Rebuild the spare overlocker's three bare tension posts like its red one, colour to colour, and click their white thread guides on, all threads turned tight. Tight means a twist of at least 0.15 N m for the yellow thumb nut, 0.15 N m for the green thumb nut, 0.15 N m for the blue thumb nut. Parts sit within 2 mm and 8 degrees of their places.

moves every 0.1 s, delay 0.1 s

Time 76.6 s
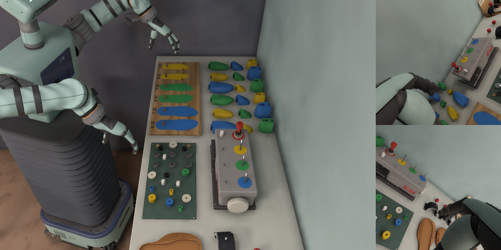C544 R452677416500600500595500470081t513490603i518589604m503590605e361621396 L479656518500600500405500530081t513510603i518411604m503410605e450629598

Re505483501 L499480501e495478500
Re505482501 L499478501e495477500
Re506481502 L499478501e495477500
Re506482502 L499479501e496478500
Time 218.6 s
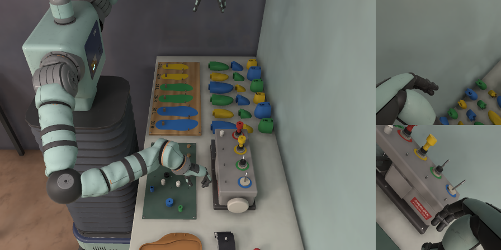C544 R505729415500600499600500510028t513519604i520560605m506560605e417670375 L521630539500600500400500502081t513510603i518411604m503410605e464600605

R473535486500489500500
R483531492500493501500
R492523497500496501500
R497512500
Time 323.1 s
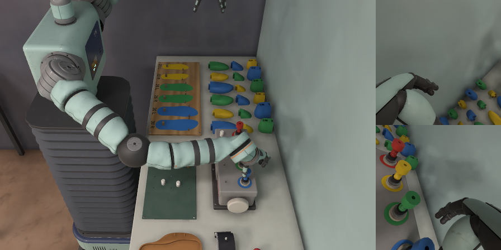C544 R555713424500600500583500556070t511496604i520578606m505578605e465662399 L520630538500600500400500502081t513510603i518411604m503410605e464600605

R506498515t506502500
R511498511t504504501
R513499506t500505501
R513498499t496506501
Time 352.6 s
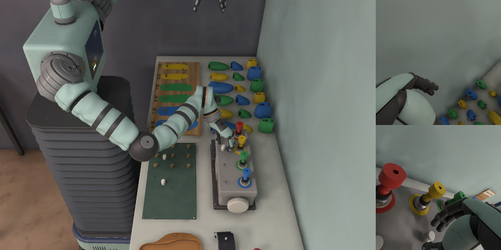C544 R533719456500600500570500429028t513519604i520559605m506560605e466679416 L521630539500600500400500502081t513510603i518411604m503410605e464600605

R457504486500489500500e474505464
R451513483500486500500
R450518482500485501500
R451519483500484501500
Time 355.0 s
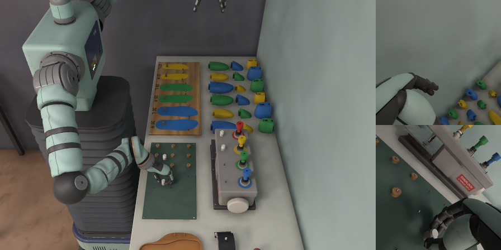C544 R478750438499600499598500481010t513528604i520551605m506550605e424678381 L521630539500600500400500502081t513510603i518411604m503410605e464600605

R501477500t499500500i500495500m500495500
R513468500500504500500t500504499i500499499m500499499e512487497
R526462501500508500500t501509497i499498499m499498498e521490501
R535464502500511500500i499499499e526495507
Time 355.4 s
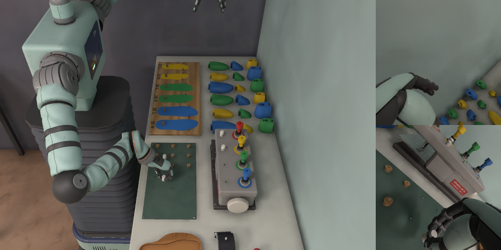C544 R483739438500600500597500477008t513527605i520548605m506547606e429673380 L520630539500600500400500502081t513510603i518411604m503410605e464600605

R541468502500513500500t501509498i499497499m500496499e530500512
R545470501500515500500i499496499m500496499e532502516
R545473501500516499500t500507498e534503519
R546475501499516499500i499495499
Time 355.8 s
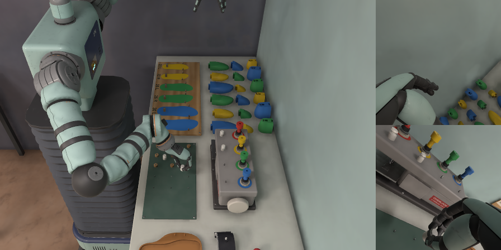C544 R502726438499600500590501457006t513530605i520550606m505547606e443673386 L521630539500600500400500502081t513510603i518411604m503410605e464600605

R548479501499516500500
R549484501500515499500
R548490501500514499500
R539496501500512499500
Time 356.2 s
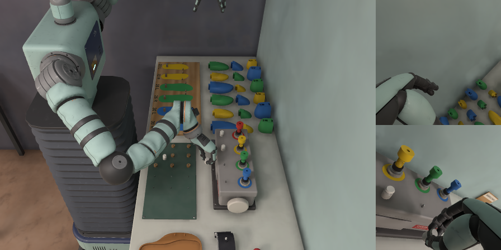C544 R523718438499600500578501437006t513529604i520549606m505547606e458674398 L521630539500600500400500502081t513510603i518411604m503410605e464600605

R527500500499510499500
R513501500
R502500500500501499500
hold
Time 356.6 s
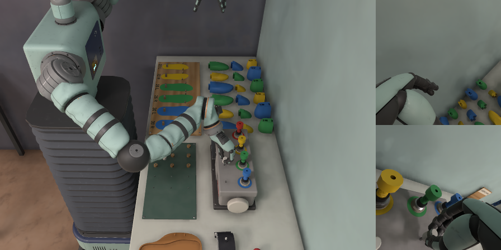C544 R534718439499600500570500428006t513529604i520549606m505547606e462674404 L521630539500600500400500502081t513510603i518411604m503410605e464600605

hold
R499501499
R499503499
R499503500
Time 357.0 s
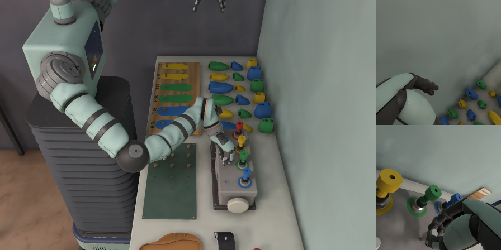C544 R534719438500600500570500428006t513529604i520549606m505547606e462674404 L521630539500600500400500502081t513510603i518411604m503410605e464600605

R499503500
R499504500
R498505500
R498503500
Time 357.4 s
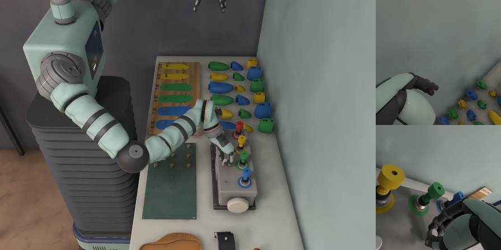C544 R534721438500600500570500428006t513529604i520549606m505547606e462675404 L521630539500600500400500502081t513510603i518411604m503410605e464600605

hold
R499499500
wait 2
Rt501505499i499497499m500498499
Rt500502500i500499500m500499500
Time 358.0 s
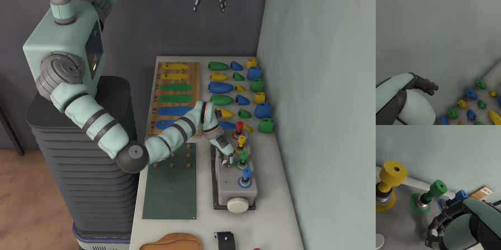C544 R534722438500600500570500428006t513529605i520549606m505547605e462675404 L521630539500600500400500502081t513510603i518411604m503410605e464600605

Rt500499500i500501500m500501500
Rt500499500i500501500m500502500
Rt500498500i500502500m500503500
Rt500498500i500503500m500503500
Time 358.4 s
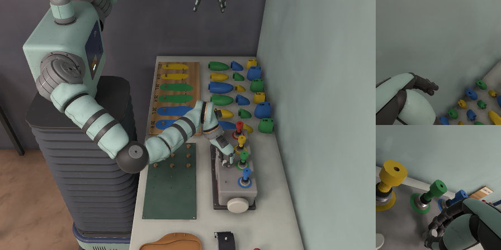C544 R534722438500600500570500428009t513528605i520550606m505548606e462675404 L521630539500600500400500502081t513510603i518411604m503410605e464600605

Rt500495500i500506500m500507500
Rt500496500i500505500
Rt500498500i500503500
hold
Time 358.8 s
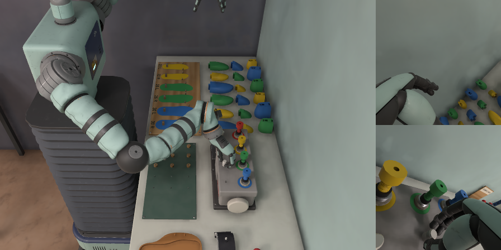C544 R534722438500600500570500428019t512523605i520555606m505555606e462675404 L521630539500600500400500502081t513510603i518411604m503410605e464600605

hold
R500496501
R500493501
R500490501
R500489499
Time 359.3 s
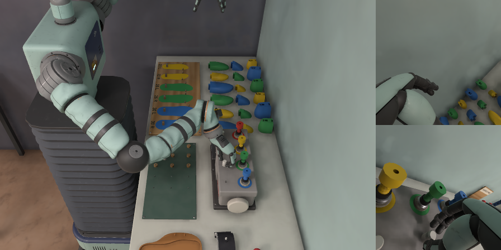C544 R534721438500600500570500428020t512524605i520556606m505556606e462675404 L521630539500600500400500502081t513510603i518411604m503410605e464600605

R503492496
R505495494
R505498494
R503500495
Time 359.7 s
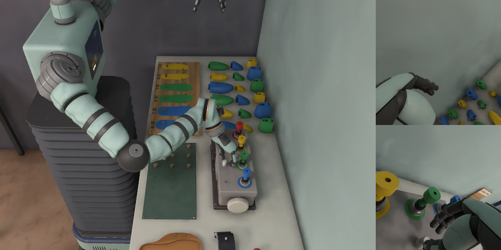C544 R536718437500600500570500428020t512524605i520556606m505556606e463673404 L521630539500600500400500502081t513510603i518411604m503410605e464600605

R501502497
R500503499
R499505499e501499501
R499508498t501500499i500499499
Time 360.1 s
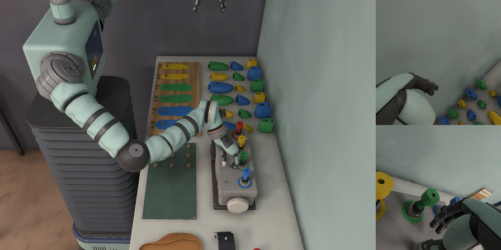C544 R537719436500600500570500428020t512523605i520556606m505556606e463673404 L520630539500600500400500502081t513510603i518411604m503410605e464600605

R499512497
R500515496
R500515496
R500516496t500501501
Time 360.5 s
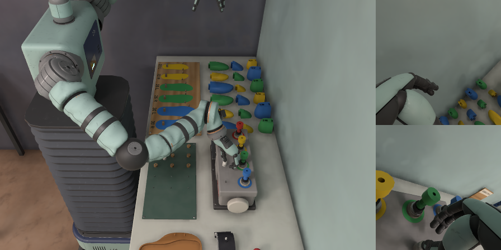C544 R537720435500600501570501428020t513523603i520555605m505556606e463673404 L520630540500600500400500502081t513510603i518411604m503410605e464600605

hold
hold
R499508498
R499501500t499502502
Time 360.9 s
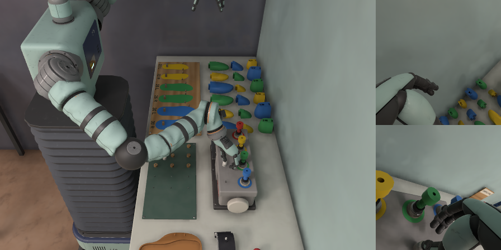C544 R537720435500600501570501428019t513523604i520555605m505556606e463673404 L519630540500600500400500502081t513510603i518411604m503410605e464600605

R500497500
R499495501
R495494503
R493494505t501500499
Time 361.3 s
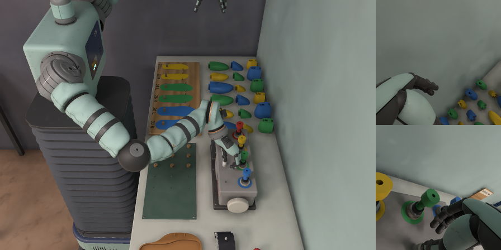C544 R537719435499600500570501428019t512524605i520555605m505556606e463673404 L521630538500600500400500502081t513510603i518411604m503410605e464600605

R492497507
R492500507
R495505505
R498508502
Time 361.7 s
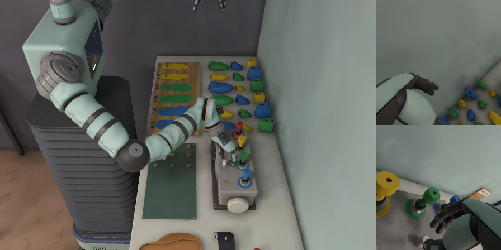C544 R534719438500600500570500428019t513524605i520555605m505556606e462674404 L520630539500600500400500502081t513510603i518411604m503410605e464600605

R499509500
R499508500
R498504501
R498500501
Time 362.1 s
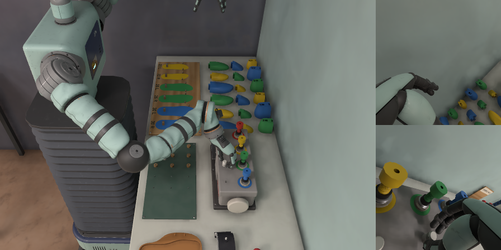C544 R534723438500600500570500428019t513524604i520555605m505556606e462676405 L521630539500600500400500502081t513510603i518411604m503410605e464600605

hold
hold
Rt500503500i500498501m500496500
Rt500505500i500496501m500494500
Ri500495500
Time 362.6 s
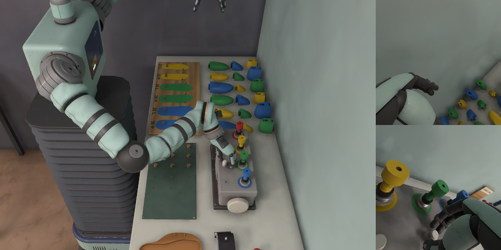C544 R534723438500600500570500428017t513525604i520554606m505554606e462676405 L521630539500600500400500502081t513510603i518411604m503410605e464600605

Rt500505500i500493500m500494500
Rt500499500i500493500m500494500
Ri500494500m500496500
Rt500503499i500498499m500498499
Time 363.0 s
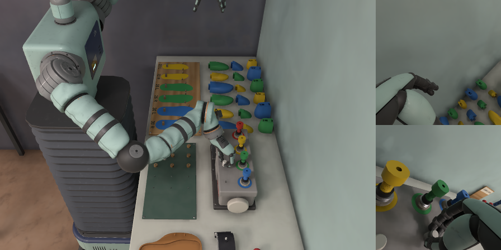C544 R534723438500600500570500428009t513527605i520548606m505548607e462675405 L521630539500600500400500502081t513510603i518411604m503410605e464600605

Rt500509498i499498499m500497498
Rt501511497i499498498
Ri499497499m500496498
R499498500
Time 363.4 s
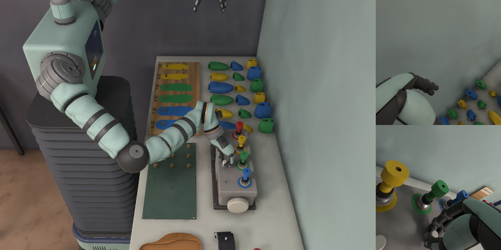C544 R534723438500600500570500428007t513528605i520547606m505548606e462676405 L521630539500600500400500502081t513510603i518411604m503410605e464600605

R499497500t500508498i499496499
R499496500
R499496500
hold
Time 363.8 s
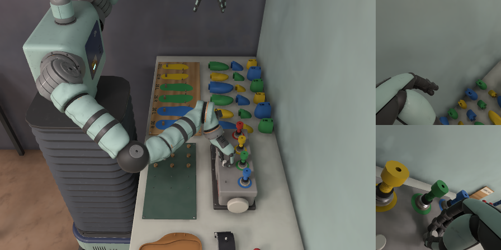C544 R534723438500600500570500428006t513528605i520547606m506547606e462675405 L521630539500600500400500502081t513510603i518411604m503410605e464600605

hold
R499498500t500504499i500498499m500498499
R499499500t500499500i500501500m500499500
Rm500501500
Rt500498500i500502500m500502500
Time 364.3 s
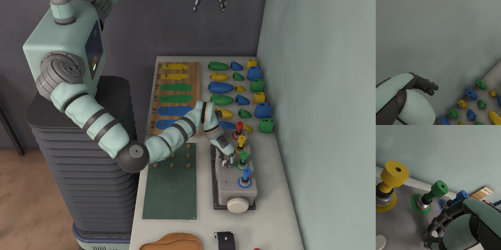C544 R534723438500600500570500428009t513526605i520548606m506548606e462675405 L521630539500600500400500502081t513510603i518411604m503410605e464600605

Rt500498500i500502500m500503500
Rt500497500i500503500m500504500
R499497500t500493500i500510500m500510500
R498494500t500493500i500511500m500510500
R496488502t500496500
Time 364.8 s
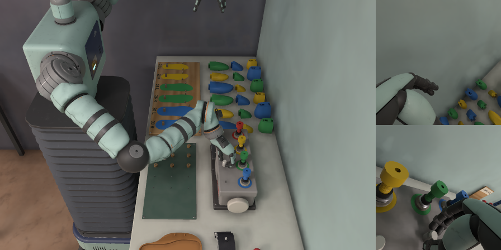C544 R534722438500600500570500428023t513520605i520556606m506557606e462675405 L521630539500600500400500502081t513510603i518411604m503410605e464600605

R491484505i500504500
R478490511e497500496
R465501518e493507497
R458509522
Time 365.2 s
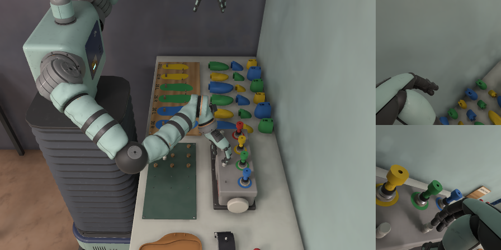C544 R525719443500600500570500428028t513519605i520560606m506560606e460676403 L521630539500600500400500502081t513510603i518411604m503410605e464600605

R457513523
R457515522
R458516522
R458517523
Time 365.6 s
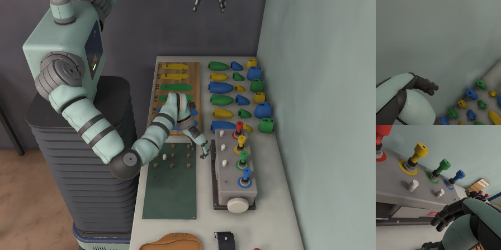C544 R507726453500600500570500428028t513519605i520560606m506560606e455684404 L521630539500600500400500502081t513510603i518411604m503410605e464600605

R458517523
R459518522e473536519
R459519521e457547527
R461522520e454541527
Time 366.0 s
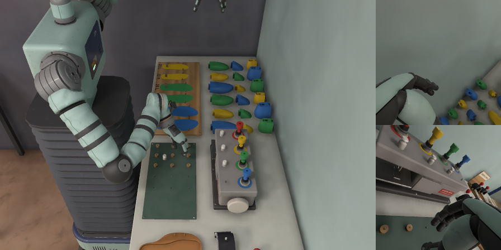C544 R489734463500600500570500428028t513519605i520560606m506560606e442700413 L521630539500600500400500502081t513510603i518411604m503410605e464600605

R465524518e462528521
R476523512e478514511
R488520506e491505503
R496511502500500500500
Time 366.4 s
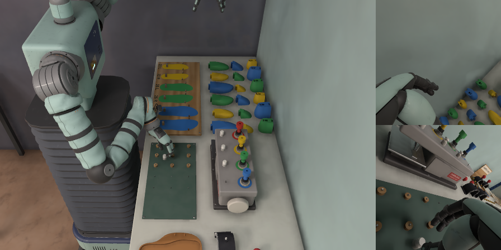C544 R478744469500600500570500428028t513519605i520560606m506560606e431708419 L520630539500600500400500502081t513510603i518411604m503410605e464600605

R499503500
R499499499
hold
hold
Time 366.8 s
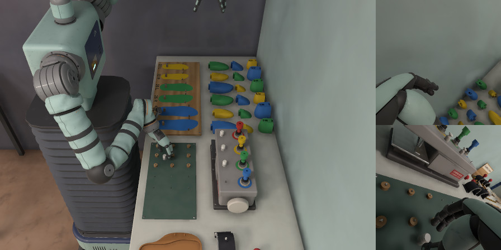C544 R478745469500600500570500428028t513519605i520560606m506560606e430708418 L521630539500600500400500502081t513510603i518411604m503410605e464600605

hold
R499508500t500508500i500494500m500494500e501500500
R499517500e500500500
R500512500i500493500m500494500e498501501
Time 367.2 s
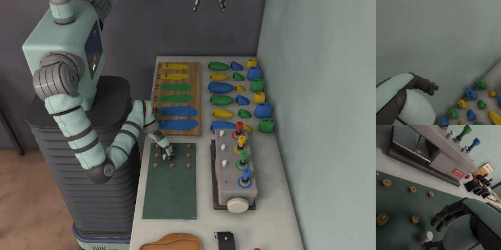C544 R478749469500600499570500428019t513524605i520556606m506556606e430708418 L521630539500600500400500502081t513510603i518411604m503410605e464600605

Rt500507499i500493499m500494499e496502502
Rt500506500i500493500m500494500
R498498500t500505500i500494500m500494500e495503503
Rt500501500i499499500m500499500e493503504
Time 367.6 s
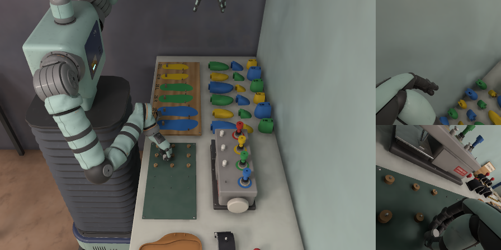C544 R478750469500600500570500428009t513529605i521550606m506551606e428709419 L521630539500600500400500502081t513510603i518411604m503410605e464600605

R499497500t501505497i499498498m499498498
R499487500t501508497i499498498m499498498e486507509
R501475498e478512517
R512468489t500507498i499496499m500496499e483509516
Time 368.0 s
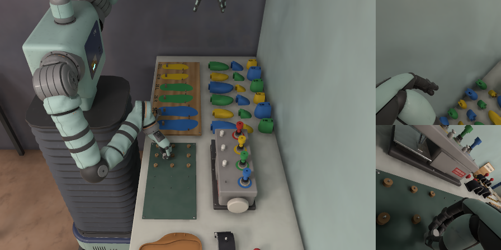C544 R478745469499600500570500428007t513530604i520549605m505550605e422712424 L521630539500600500400500502081t513510603i518411604m503410605e464600605

R524465478e495504511
R532469470e510498500
R537474467e522492489
R538476466e527487483
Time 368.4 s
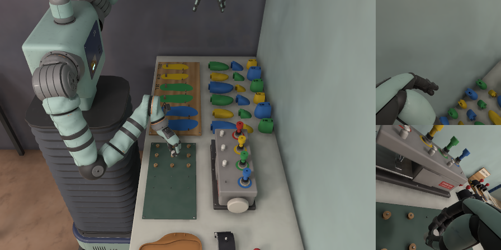C544 R492732457499600500570501428006t513531604i520548605m505550605e425712424 L521630539500600500400500502081t513510603i518411604m503410605e464600605

R538477465e528483479
R538478465e528481478
R538478465e528478478
R538480465e527475477
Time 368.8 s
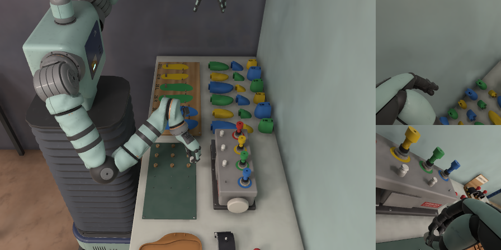C544 R509723441499600500570501428006t513531604i520548605m505550606e437704415 L521630539500600500400500502081t513510603i518411604m503410605e464600605

R539483465e526473477
R540488465e524472479
R539493465e521473483
R531497471
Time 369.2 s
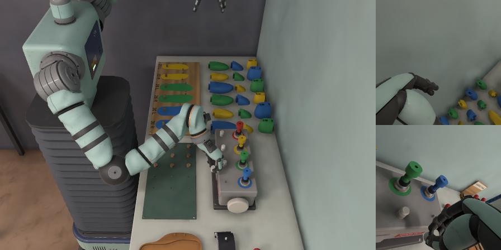C544 R527718426499600500570501428006t513531604i520548605m505550606e448692406 L521630539500600500400500502081t513510603i518411604m503410605e464600605

R522500479
R510500490
R501500498
hold
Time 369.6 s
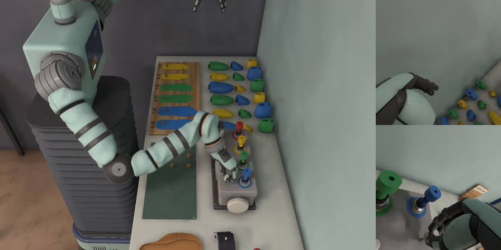C544 R534718420500600500570500428006t513531604i520548605m505550606e451688404 L521630539500600500400500502081t513510603i518411604m503410605e464600605

hold
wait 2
Rt499506499i500498500m500496498
R499499501
hold
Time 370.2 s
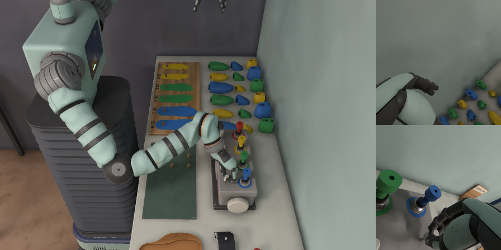C544 R534718420500600500570500428006t512531604i520548605m505550606e451688404 L521630539500600500400500502081t513510603i518411604m503410605e464600605

hold
hold
R499501501
R499503502
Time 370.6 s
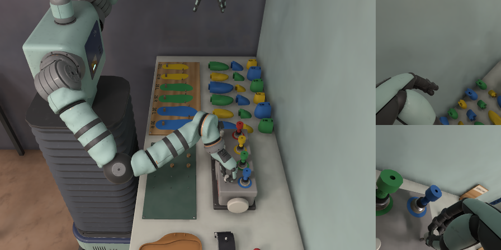C544 R534719420500600500570500428006t512531605i520548605m505550606e451688405 L521630539500600500400500502081t513510603i518411604m503410605e464600605

R499503502
R498503501
R498504500
R499504500
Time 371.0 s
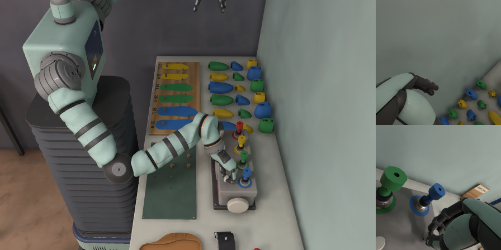C544 R533721420500600500570500428006t512531605i520548605m505550606e450689405 L521630539500600500400500502081t513510603i518411604m503410605e464600605

R499502500
R499501500
hold
hold
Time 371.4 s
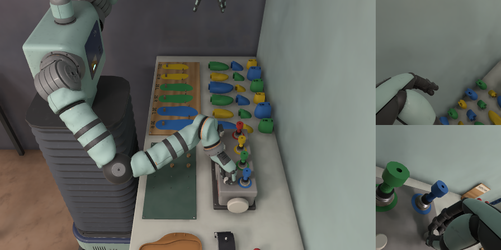C544 R534722420500600500570500428006t512531605i520548605m505550605e450689405 L521630539500600500400500502081t513510603i518411604m503410605e464600605

Rt500505498m500496498
Rt500502500i500499500m500499500
Rt500499500i500501500m500501500
Rt500499500i500502500m500502500
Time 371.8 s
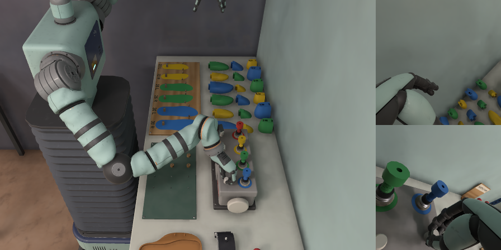C544 R534722420500600500570500428007t512530605i520548606m505550606e450689405 L521630539500600500400500502081t513510603i518411604m503410605e464600605

Rt500498500i500503500m500502500
Rt500497500i500503500m500503500
Rt500493500i500506500m500506500
Rt500495500m500504500
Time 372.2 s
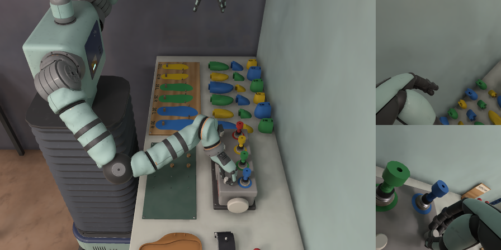C544 R534723420500600500570500428014t512526605i520552605m505554606e450689405 L521630539500600500400500502081t513510603i518411604m503410605e464600605

Rm500501500
Ri500501500
Rt501500500
R499495500
R500492499
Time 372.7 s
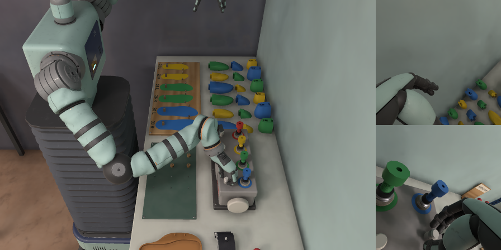C544 R534722420500600500570500428019t512523605i520555605m505555605e450689405 L521630539500600500400500502081t513510603i518411604m503410605e464600605

R500490499
R500489499
R503492497
R505495494
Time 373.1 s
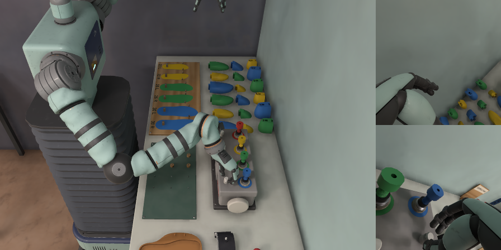C544 R534719420500600500570500428019t513523605i520555605m505555605e451688405 L521630539500600500400500502081t513510603i518411604m503410605e464600605

R505497494
R503500495
R501502497
R499504499
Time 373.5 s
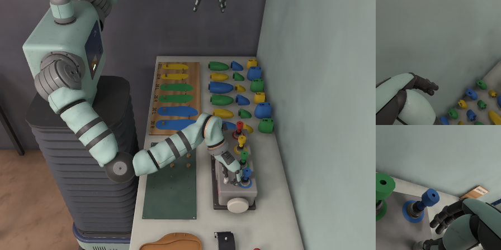C544 R536719417500600500570500428019t513523605i520555605m505555605e452687404 L521630539500600500400500502081t513510603i518411604m503410605e464600605

R499505499
R499508498
R499512497
R500515496t499501499
